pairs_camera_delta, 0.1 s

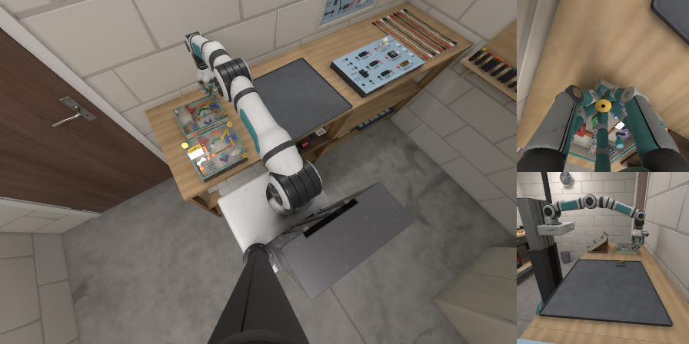R -270 -463 975, 0 36 93, 17 92 -35, 20, tips 0 -18 147, 17 -5 147, 11 15 146, -11 14 147, -16 -5 146. Base. Camera 825, 0 -36 -93

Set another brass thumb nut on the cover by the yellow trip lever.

position x=-1 y=+1 z=-1 rotation rx=+0.1 ry=+0.0 rz=-0.1 grip=-15 thumb thumb_x=+0 thumb_y=+11 thumb_z=-7 index index_x=-16 index_y=+6 index_z=-10 middle middle_x=-8 middle_y=-13 middle_z=-8 ring ring_x=+9 ring_y=-14 ring_z=-9 little little_x=+14 little_y=+6 little_z=-8 | base forward=+0 left=+0 turn_left=+0.0
